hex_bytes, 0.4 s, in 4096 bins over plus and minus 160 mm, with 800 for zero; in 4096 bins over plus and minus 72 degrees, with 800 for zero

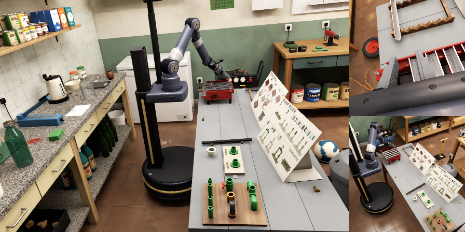R 379 747 2178, 75 65 -8, -10 -1 -99, 34. Base. Camera 914, -5 44 90, 99 10 0

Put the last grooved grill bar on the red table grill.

A4B780BEF7F380D80CA3B800800800
